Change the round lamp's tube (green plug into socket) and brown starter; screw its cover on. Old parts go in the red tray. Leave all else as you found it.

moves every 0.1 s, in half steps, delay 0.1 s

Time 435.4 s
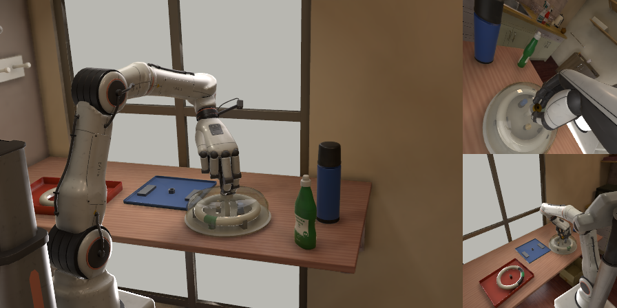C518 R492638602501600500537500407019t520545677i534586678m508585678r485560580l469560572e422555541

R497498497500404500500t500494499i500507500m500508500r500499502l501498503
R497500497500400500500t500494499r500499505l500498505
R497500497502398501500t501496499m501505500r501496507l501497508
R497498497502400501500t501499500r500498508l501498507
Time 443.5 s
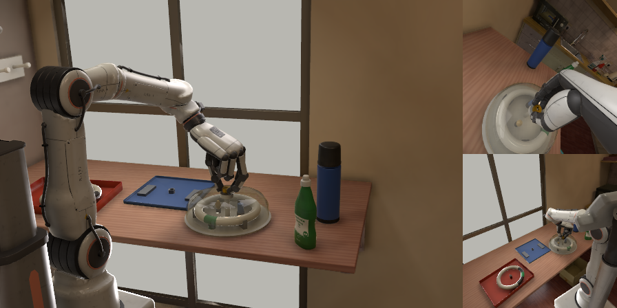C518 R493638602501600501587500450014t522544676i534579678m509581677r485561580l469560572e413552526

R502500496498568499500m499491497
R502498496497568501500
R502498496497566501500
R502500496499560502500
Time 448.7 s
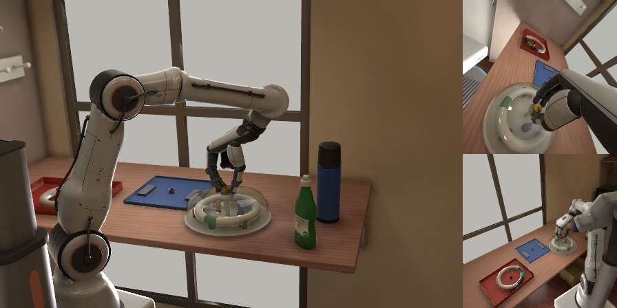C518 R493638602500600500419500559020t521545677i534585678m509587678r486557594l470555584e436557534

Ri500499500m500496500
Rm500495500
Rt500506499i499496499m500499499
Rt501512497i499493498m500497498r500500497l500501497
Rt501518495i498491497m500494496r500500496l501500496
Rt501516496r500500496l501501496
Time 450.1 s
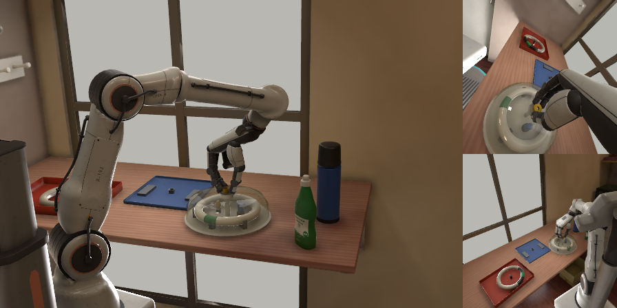C518 R493638602500600500426500567016t521546676i534583678m509584677r486558582l469558574e432555531

R498500499500566500500t502518495i498490497m500493497r500502498l500501498
R497500501501568498500t502520494i498489497m500492497
R497500501502568496500t502522493i498489496m500491496r500502499
R498500499502566496500i498489496m500492497
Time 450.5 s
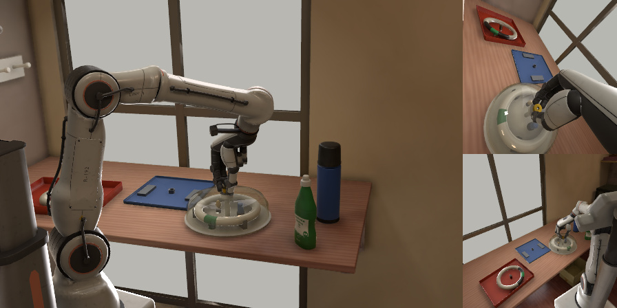C518 R493638602499600499467501594015t521546676i534582678m509583677r486560580l469559572e419552524

R498502499501566498500
R497502501501566498500
R497502501502564496500
R498502499500560496500
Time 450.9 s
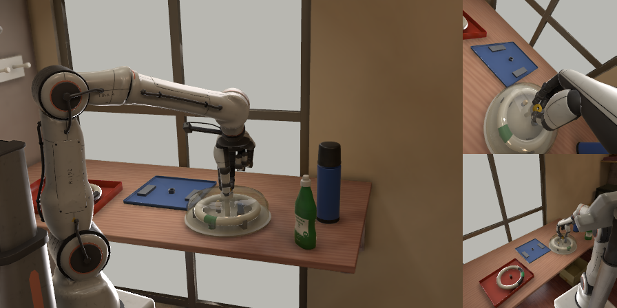C518 R493637602499600500516500599015t521546676i534581678m509583677r486561579l469559572e406551516

R498504499499556497500
R498504499499552497500
R498504499499548497500
R498504499499546497500
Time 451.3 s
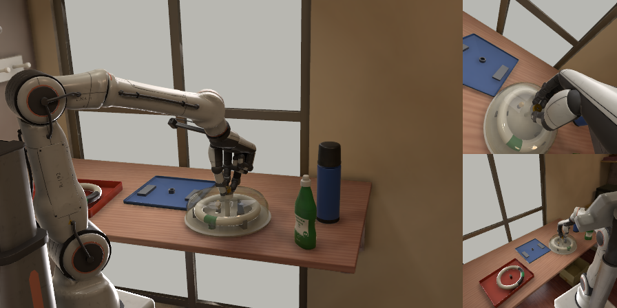C518 R493637602500600501554500584015t521546676i534582678m509583677r486561579l469559572e398552510

R498504499498544499500
R500504500498544499500
R500504500498544499500
R500504500498544499500
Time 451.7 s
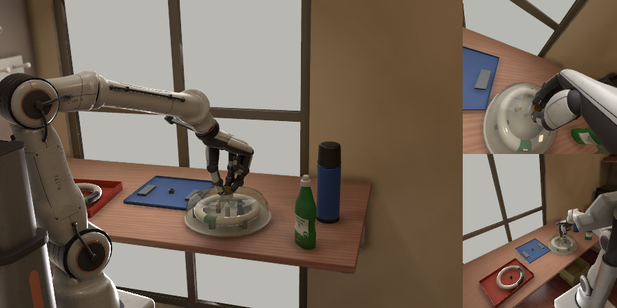C518 R493637602500600501579499561015t521546676i534582678m509583677r486561579l469559572e397553506

R500504500498548499500
R500504500498554499500
R502504501496558498500
R502502501496564498500
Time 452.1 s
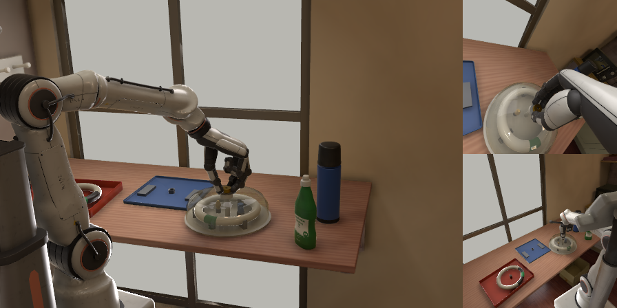C518 R493637602500600502596499528015t521546676i534582678m509583677r486561579l469559572e401552508

R502502501498568499500
R504502500498566499500
R504502500497566501500
R504500500497568501500t504522493m499493497
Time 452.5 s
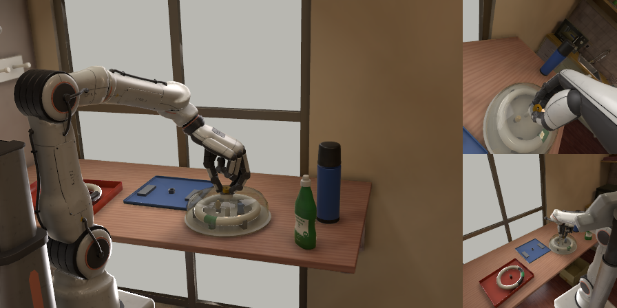C518 R493637602501600502598500479015t521546676i534581678m509583677r486561579l469559572e409551517

R504500502497566501500
R504500500497566501500
R504500500497566501500
R504500500497568501500
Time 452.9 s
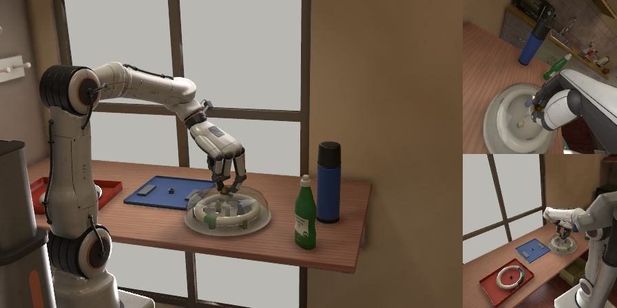C518 R493638602501600502576501435015t521546676i534581678m508583677r486561579l469559572e416553532

R504498500497568501500
R504498500498566499500
R503500499498550499500
R501500498499524502500
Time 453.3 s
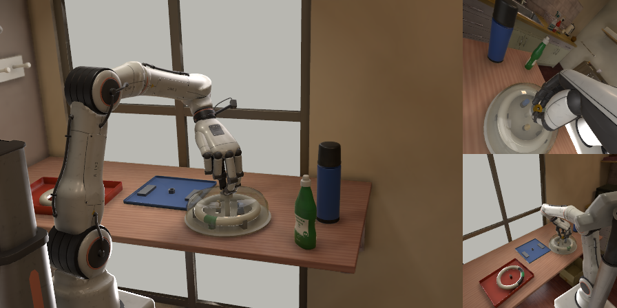C518 R493638603502600501537500407015t518547676i534580678m509585678r486561579l469559572e424556544

Rt509522493i498491497m500489496
hold
Rt508521493i498492497m500490496
Rt503510497i499496498m499495498
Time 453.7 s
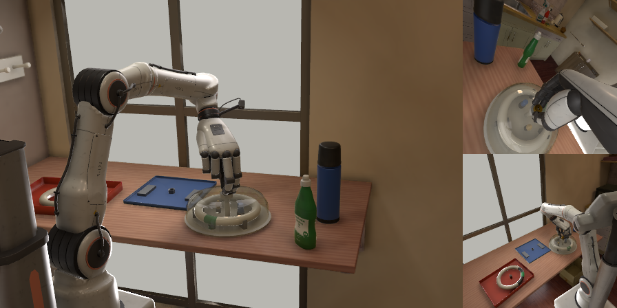C518 R493638602501600501532500405015t519546676i534581678m509585678r486561579l469559572e425557544

Rt499500500i500500499m499500500
R497498497500500500500t499499500i500501500m500501500
R495498496500498500500t500499500i500502500m500502500
R495498496500474500500t500499500i500502500m500502500
R495500496500436500500t500498500i500503500m500503500
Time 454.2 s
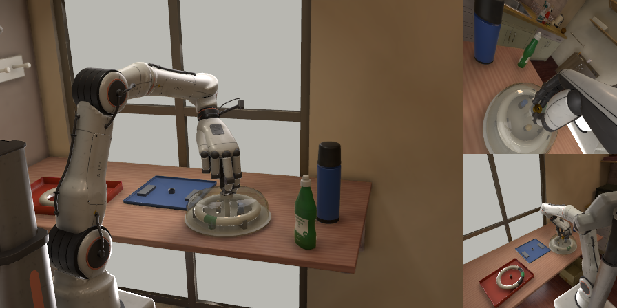C518 R493638602501600500538500408020t519543677i534583678m508587678r486561579l469559572e423556543

R495498496502408501500t501494499i500511500m500507500r500497504l500499502
R497498497502400501500t502494500m500505500r500497509l501497508
R499498497502398501500t502498500i499506500r500500507l501498505
R498500499503398499500r500499504l501498508
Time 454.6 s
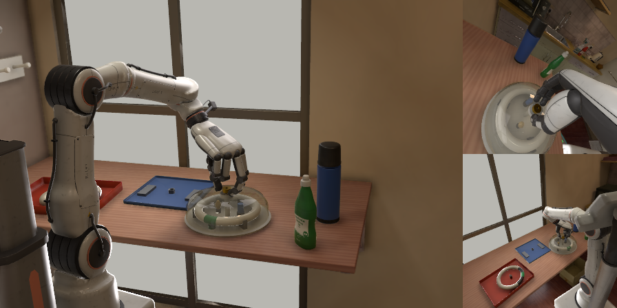C518 R493638602499600500589501455034t520538676i534593678m508593678r486558587l469557578e412551524

R496498498503404499500t501502500r500500503l501499506
R496498498503412499500
R499498497503422499500r500500503
R499498497504434500500r500500503l500500501
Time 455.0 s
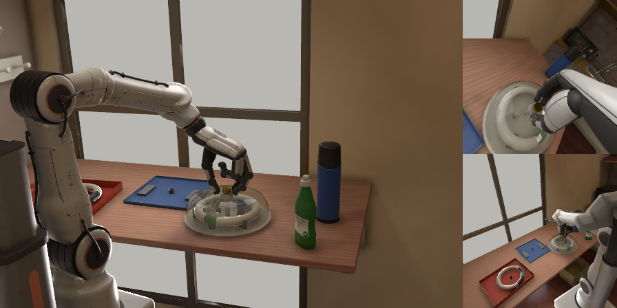C518 R492638602499600499598501520032t521540676i533593678m508593678r486558590l470556584e402552509

R498496499504446500500
R500496500503452499500r500499502
R500498500503452499500
R501500498504454502500
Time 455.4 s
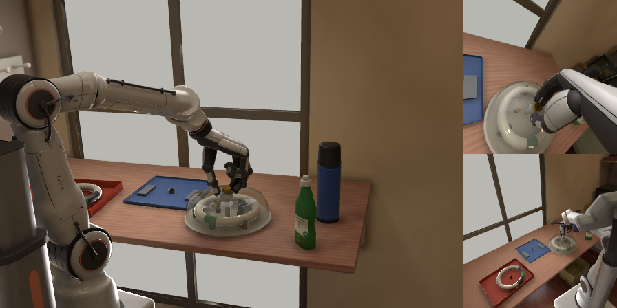C518 R492638602500600499583500555032t521540676i533593678m508593678r486557593l469556584e398553506

R501498498504456502500
R500498500502456501500
R500498500502456501500
R502498501502456501500
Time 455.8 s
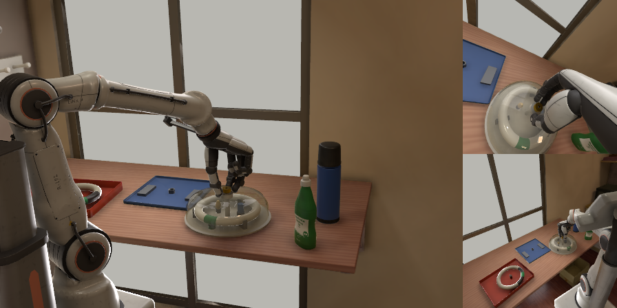C518 R492638601500600499561501580032t521540676i533593678m508593678r486557593l469556584e398552509

R502498501502454501500
R500498500504450502500
R500498500504450502500
R503498499502446501500
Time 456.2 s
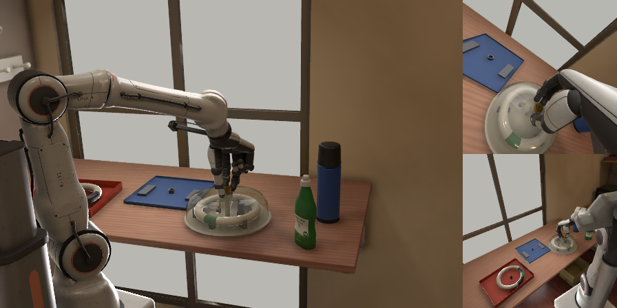C518 R492638602501600500528500596032t521540676i533593678m508593678r486557593l469556584e402552514

R502498501501438503500
R502498501501432503500
R500498500499426502500
R501500498499418502500
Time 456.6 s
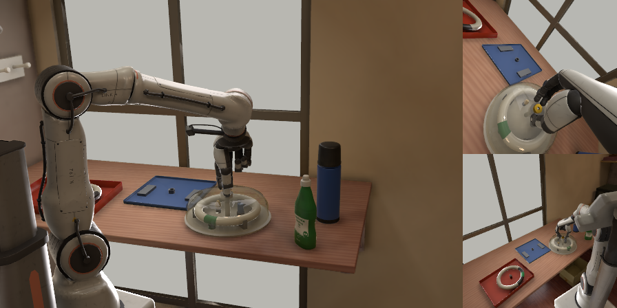C518 R492637602502600500478500598032t521540676i533593678m508593678r486557593l469556584e415551522

R503500499498410504500
R503500499498404504500
R502500501498416504500
R499500502498454504500
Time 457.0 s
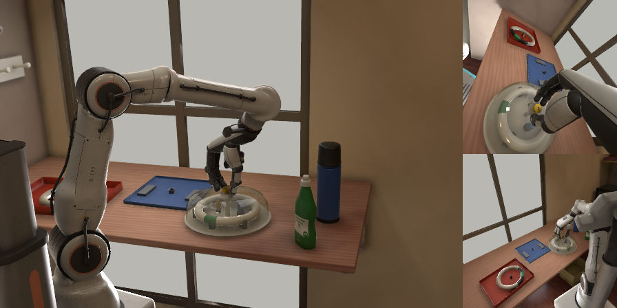C518 R493638602502600501422501563032t521540676i533593678m508593678r486557593l469556584e433556532

R500500500
R498498499497500503500
hold
hold
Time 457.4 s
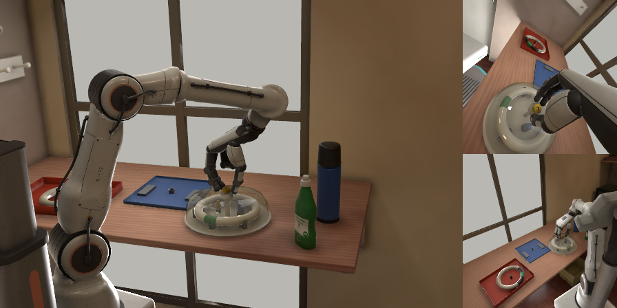C518 R493638602500600500419500559032t521540676i533593678m508593678r486557593l469556584e435557534

Rt500503500i500497500m501496500
Rt500504500
Ri500497500m500495500
Rt500503500i500497500m500495500
